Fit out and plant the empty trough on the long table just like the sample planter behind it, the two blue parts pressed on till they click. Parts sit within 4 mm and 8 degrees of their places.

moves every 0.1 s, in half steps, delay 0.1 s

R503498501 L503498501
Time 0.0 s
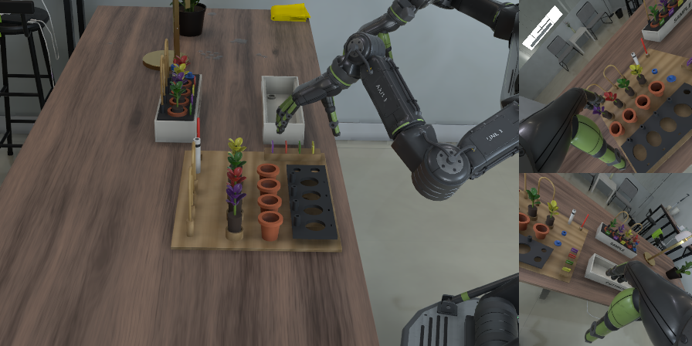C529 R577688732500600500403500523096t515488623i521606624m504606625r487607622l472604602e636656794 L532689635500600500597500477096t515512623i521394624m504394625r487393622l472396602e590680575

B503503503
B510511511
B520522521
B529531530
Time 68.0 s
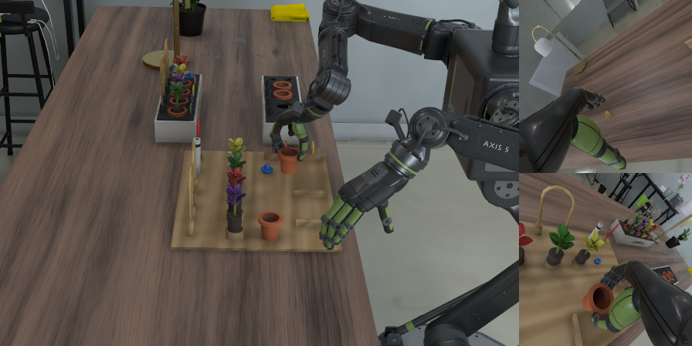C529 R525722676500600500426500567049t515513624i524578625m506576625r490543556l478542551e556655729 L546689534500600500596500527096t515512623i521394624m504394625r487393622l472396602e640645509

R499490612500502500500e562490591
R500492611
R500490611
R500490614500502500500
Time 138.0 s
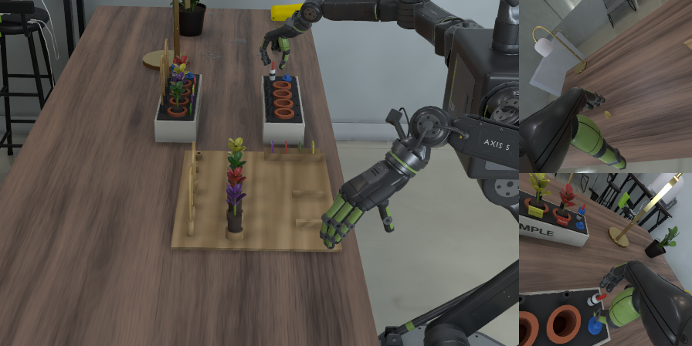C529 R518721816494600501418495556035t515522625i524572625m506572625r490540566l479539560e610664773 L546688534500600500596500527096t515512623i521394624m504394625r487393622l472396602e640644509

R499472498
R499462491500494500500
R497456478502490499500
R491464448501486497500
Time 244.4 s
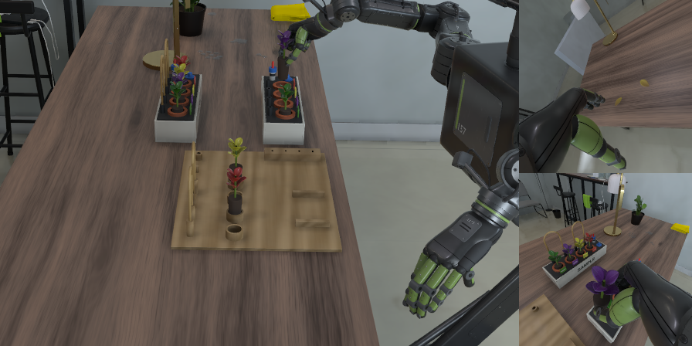C529 R523689747453586478461502592017t515524625i515567625m507544564r490542557l479541552e629664746 L574688493500600500587500548096t515512623i521394624m504394625r487393622l472396602e671644490

R511476601
R508494584
R505526557
R503550529
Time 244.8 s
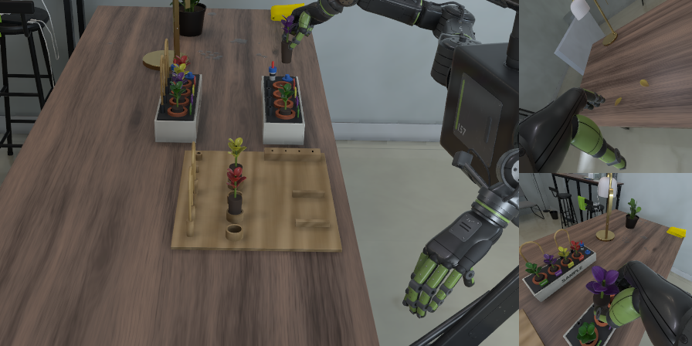C529 R525689768453585478461502592017t515524625i515567625m507544564r490542557l479541552e632665746 L574688493499600500587500548096t515512623i521394624m504394625r487393622l472396602e671644490

R501560512
R498564501
R498566497e506510498
R498566497e502512499
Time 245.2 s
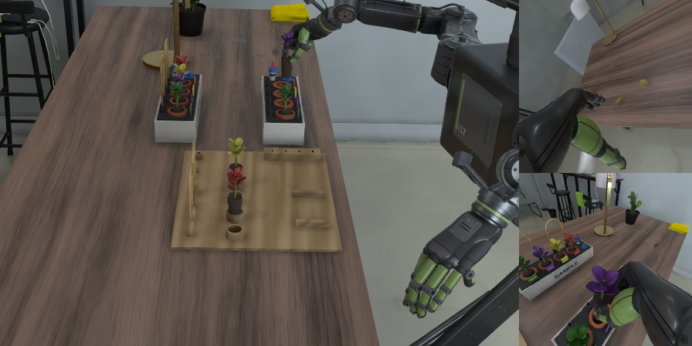C529 R525703769453586478461502592017t515524625i515567625m507544564r490542557l479541552e634666745 L574688493500600500587500549096t515512623i521394624m504394625r487393622l472396602e671644490

R499566498e502510499
R500558500e502508499
R500542500
R499524498
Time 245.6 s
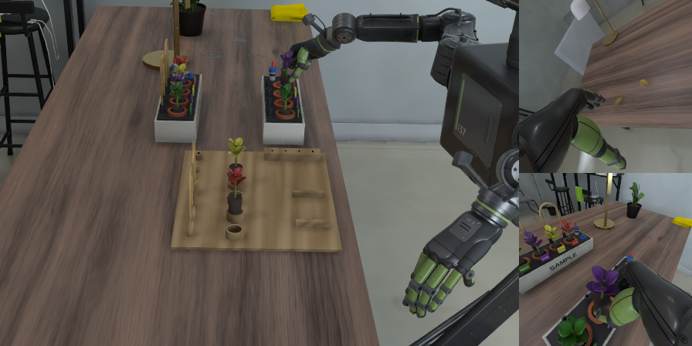C529 R526715769453585478461502592017t515524625i515567625m507544564r490542557l479541552e634668745 L574688493500600500587500548096t515512623i521394624m504394625r487393622l472396602e671644490

hold
hold
hold
hold
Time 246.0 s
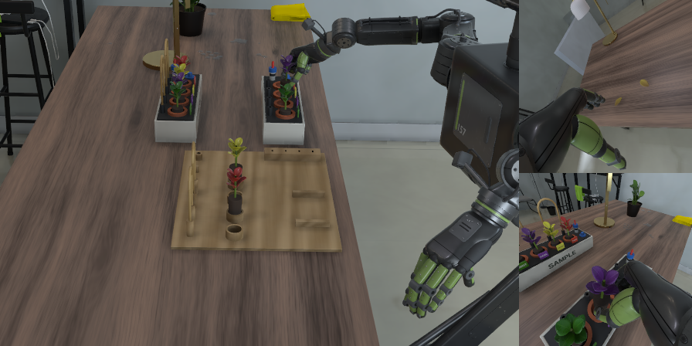C529 R526716769453585478461502592017t515524625i515567625m507544564r490542557l479541552e634668745 L574688493500600500587500548096t515512623i521394624m504394625r487393622l472396602e671644490

hold
hold
hold
R497500495
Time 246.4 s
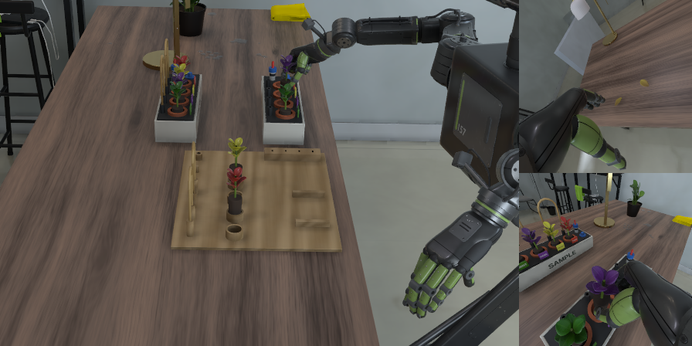C529 R526716769453585478461502592017t515524625i515567625m507544564r490542557l479541552e634668745 L574688493500600500587500548096t515512623i521394624m504394625r487393622l472396602e671644490

hold
hold
hold
R494508499502496496500
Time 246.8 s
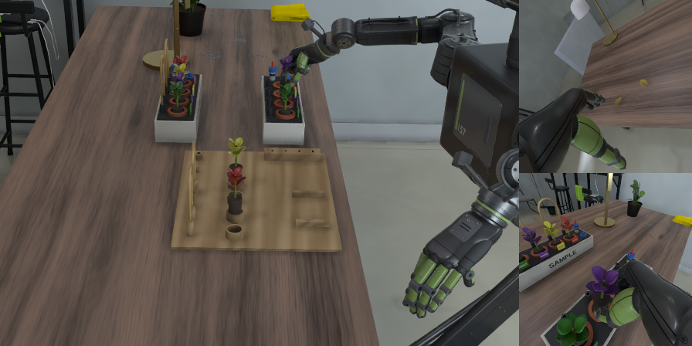C529 R525716769453585478461502592017t515524625i515567625m507544564r490542557l479541552e634668745 L574688493500600500587500548096t515512623i521394624m504394625r487393622l472396602e671644490

R493518500504494492500
R493530500504494492500
R497538499
R499538498
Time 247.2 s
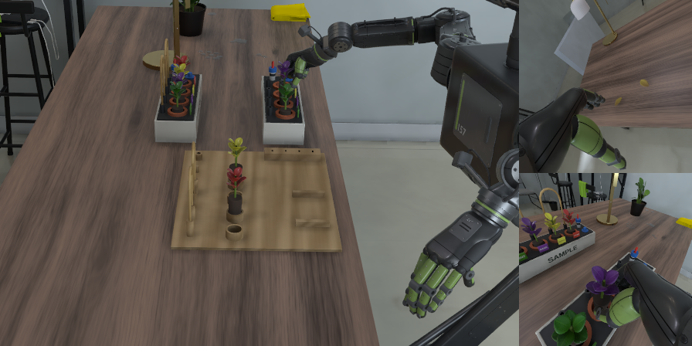C529 R525722769457588479458502591017t515524625i515567625m507544564r490542557l479541552e631667746 L574688493500600500587500548096t515512623i521394624m504394625r487393622l472396602e671644490

R500534500
R498526501
R499518498
hold
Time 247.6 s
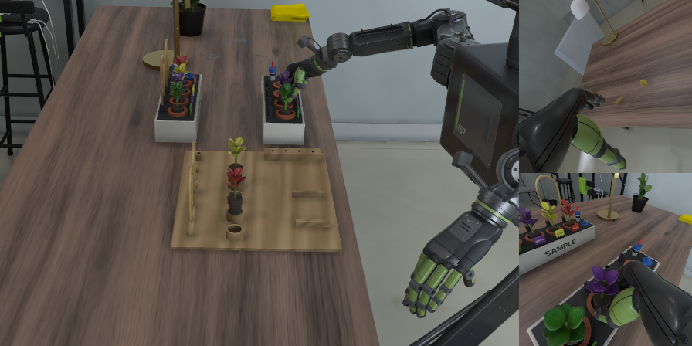C529 R525729769457588479458502591017t515524625i515567625m507544564r490542557l479541552e629668746 L574688493500600500587500548096t515512623i521394624m504394625r487393622l472396602e671644490

R499500498
hold
hold
Rt500504499i500496499
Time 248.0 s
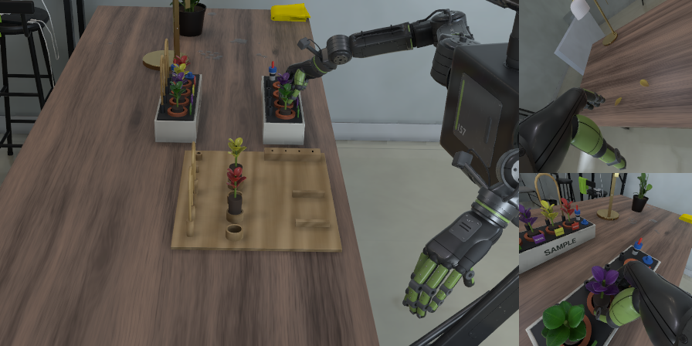C529 R525729769457588479458502591017t515524625i515567625m507544564r490542557l479541552e629668746 L574688493500600500587500548096t515512623i521394624m504394625r487393622l472396602e671644490

Rt500499500i500499500
Rt500498500i500502500
Rt500496500i500504500
Rt500493500i500510500m500500503r500500502l500499502
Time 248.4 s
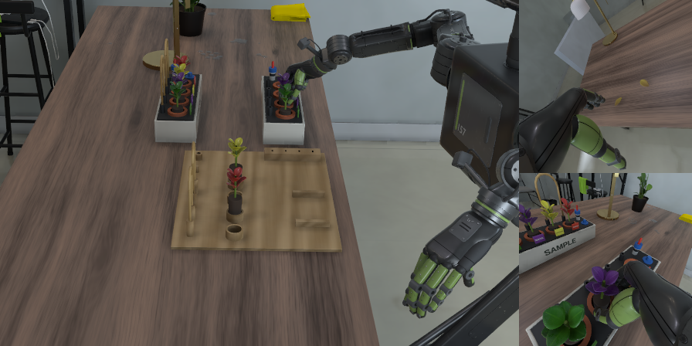C529 R525729769457588479458502591020t515522625i515568626m507544564r490542557l479541552e629668746 L574688493500600500587500548096t515512623i521394624m504394625r487393622l472396602e671644490

Rt500494500i500508500m500500506r500498503l500498503
Rt500497500m500500506r500497504l501498503
Ri500501500m500500506r500498504l501498503
Rr500499503l501499503
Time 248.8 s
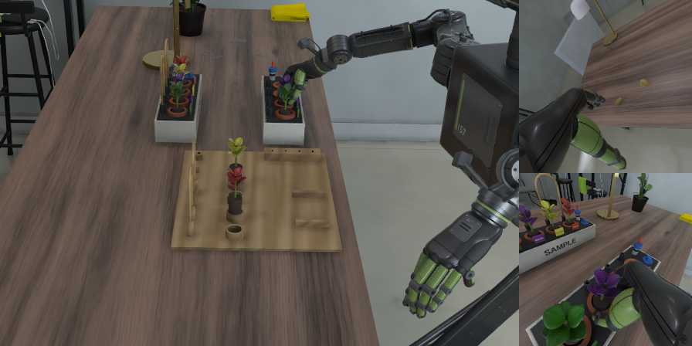C529 R525729769457588479458502591029t515516625i515577626m507544570r490540561l479539555e629668746 L574688493500600500587500548096t515512623i521394624m504394625r487393622l472396602e671644490

Rm499500503l500500502
Rr500500502l500500502
Rt500501500r500500502
Rr500500502l500500502
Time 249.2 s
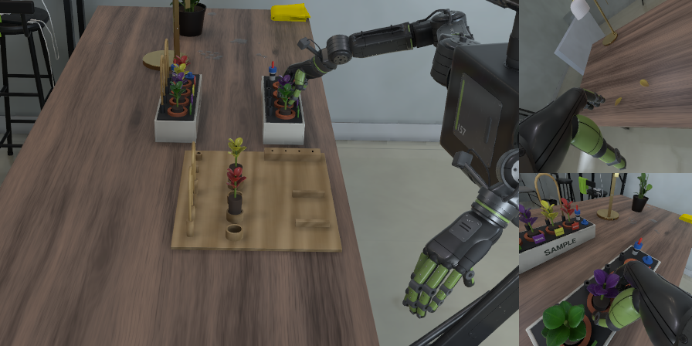C529 R525729769457588479458502591029t515516625i515577626m506544574r490540564l479539558e629668746 L574688493500600500587500548096t515512623i521394624m504394625r487393622l472396602e671644490

hold
Rr500501501
R500498500
R504496499
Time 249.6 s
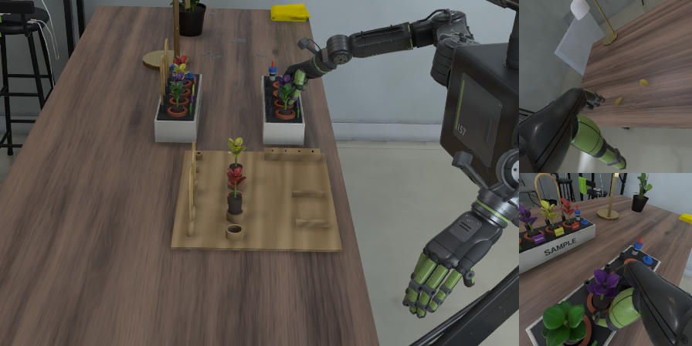C529 R525729769457588479458502591029t515517625i515577626m506544574r490540566l478539559e629668746 L574688493500600500587500548096t515512623i521394624m504394625r487393622l472396602e671644490

R512492499
R518486502
R527482504e532504493
R537478504
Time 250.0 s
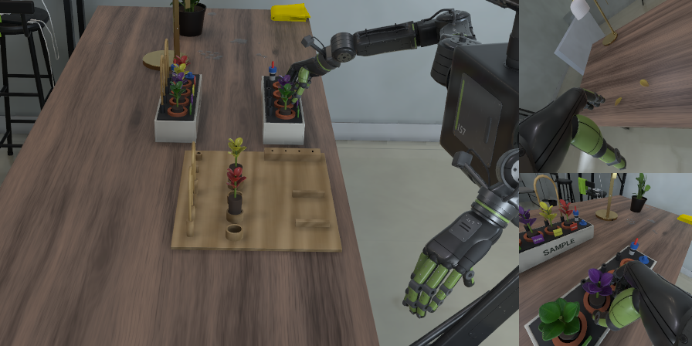C529 R528727770457588479458502591029t515517625i515577626m506544574r490540566l478539560e632668746 L574688493500600500587500548096t515512623i521394624m504394625r487393622l472396602e671644490

R544470501
R554460497
R558456478498502501500
R558460451
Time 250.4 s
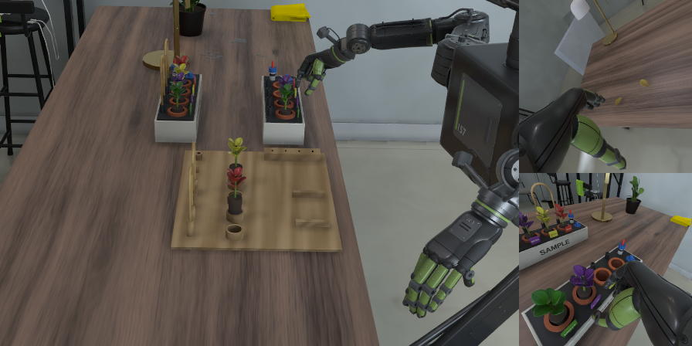C529 R539720770457588479458502591029t515517625i515577626m506544574r490540566l478539560e643667743 L574688493500600500587500548096t515512623i521394624m504394625r487393622l472396602e671644490

R543474425
R515494405500500500500e530518484
R489508394
R473514395498500501500
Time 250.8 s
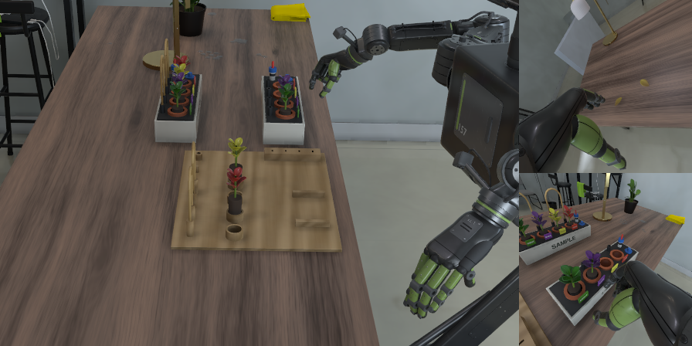C529 R546716752456587479459501591029t515517625i515577626m506544574r490540566l478539560e654667737 L574688493499600500587500548096t515512623i521394624m504394625r487393622l472396602e671644490

R464514397
R460512399498502501500e436522524
R459512400e421520527
R459510400
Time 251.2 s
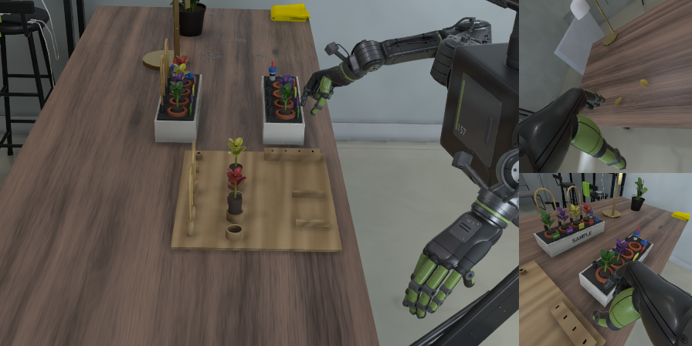C529 R537720727455587479460501592029t515517625i515577626m506544574r490540566l478539560e640673743 L574688493500600500587500548096t515512623i521394624m504394625r487393622l472396602e671644490

R456510399500500500500
R454512401
R454510403
R450510406500502500500
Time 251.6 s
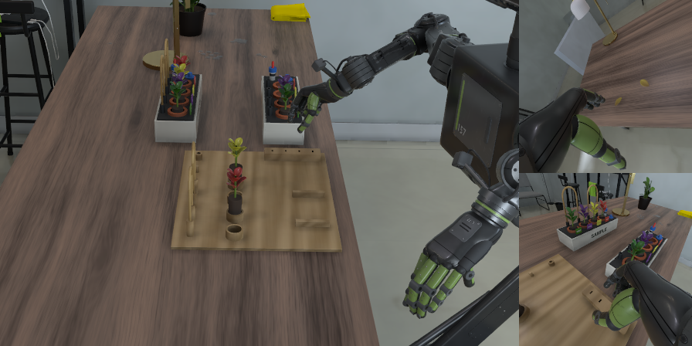C529 R529722709454587479461501592029t515517625i515577626m506544574r490540566l478539560e619671747 L574688493500600500587500548096t515512623i521394624m504394625r487393622l472396602e671644490

R443510408
R435510411498500501500e345462450 Le500498500
R434510417498500501500e370480443
R439514425e392496440
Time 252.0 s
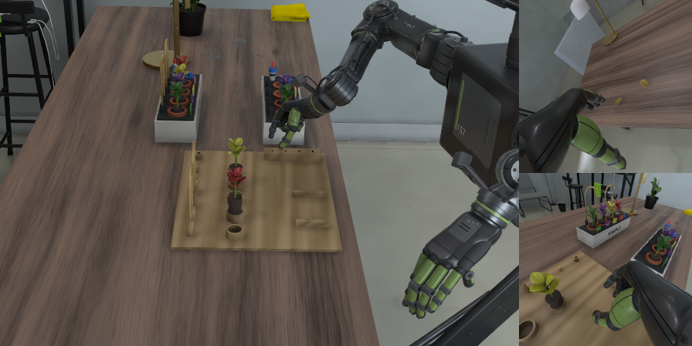C529 R514725687454586479462501592029t515517625i515577626m506544574r490540566l478539560e578661738 L574688493500600500587500548096t515512623i521394624m504394625r487393622l472396602e671644490

R451512446
R471516469498500501500
R488514486
R498506497
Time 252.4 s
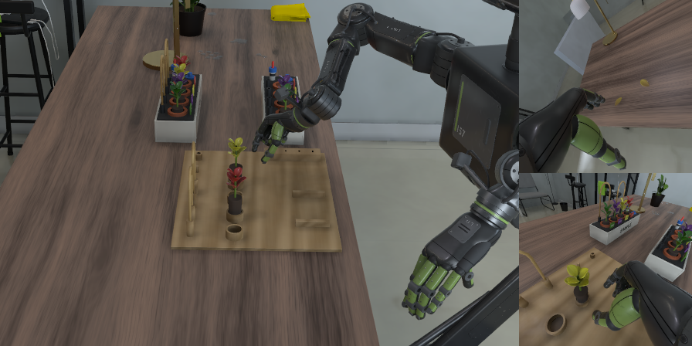C529 R507728679453586479462502592029t515517625i515577626m506544574r490540566l478539560e567661732 L574689493500600500587500549096t515512623i521394624m504394625r487393622l472396602e671645490

hold
hold
hold
hold
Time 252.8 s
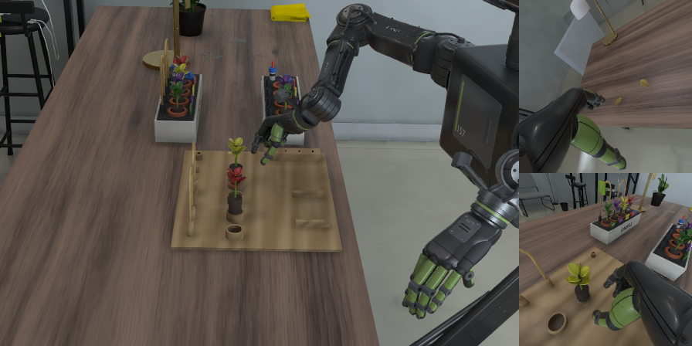C529 R507728679453586479462502592029t515517625i515577626m506544574r490540566l478539560e566662731 L574688493500600500587500548096t515512623i521394624m504394625r487393622l472396602e671645490

hold
hold
R501498504
hold
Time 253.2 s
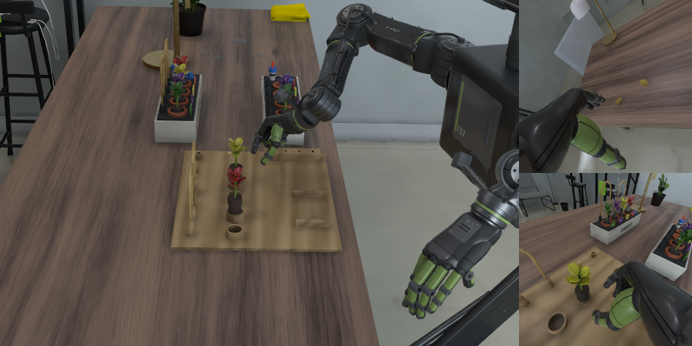C529 R507728679453586479462502592029t515517625i515577626m506544574r490540566l478539560e567662731 L574688493500600500587500548096t515512623i521394624m504394625r487393622l472396602e671645490

hold
hold
R490504500
R480510499499500498500
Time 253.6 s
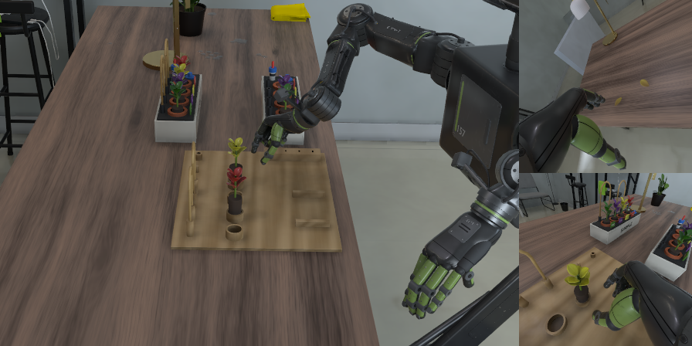C529 R506728679453586479462502592029t515517625i515577626m506544574r490540566l478539560e567662731 L574688493500600500587500548096t515512623i521394624m504394625r487393622l472396602e671645490

R469516497
R461520495499500498500
R458522495
R461520495
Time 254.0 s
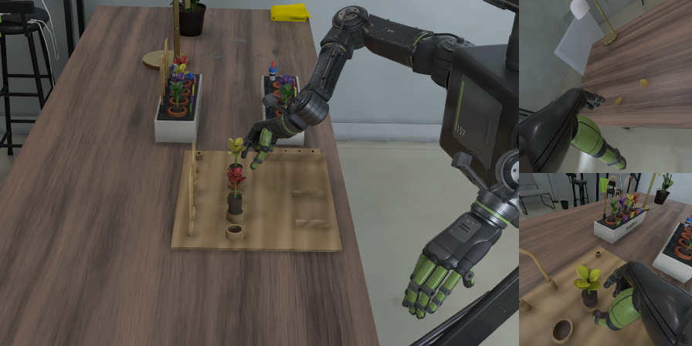C529 R499732679454586478462503592029t515517625i515577626m506544574r490540566l478539560e564662729 L574688493500600500587500548096t515512623i521394624m504394625r487393622l472396602e671645490

R469516497
R478512496
R487506499
hold
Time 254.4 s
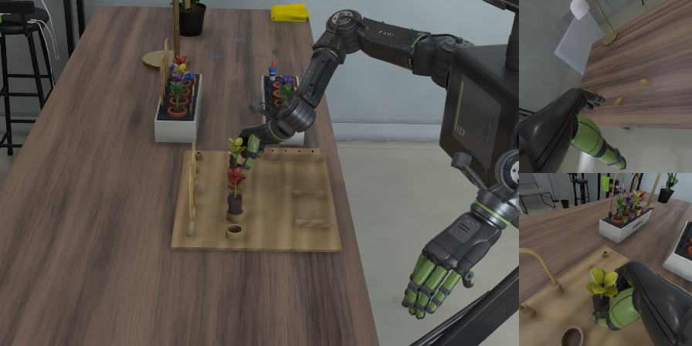C529 R493736678454586478462503592029t515517625i515577626m506544574r490540566l478539560e560664725 L574688493500600500587500548096t515512623i521394624m504394625r487393622l472396602e671645490

hold
hold
hold
Rt500505500i500494500
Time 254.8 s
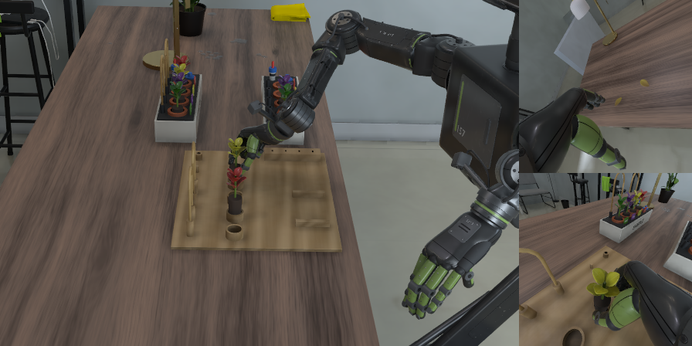C529 R492736678454586478462503592029t515517625i515577626m506544574r490540566l478539560e559664725 L574688493500600500587500548096t515512623i521394624m504394625r487393622l472396602e671645490

hold
Rt500505500i500494500
Rt500505500i500494500
Rt500505500i500494500
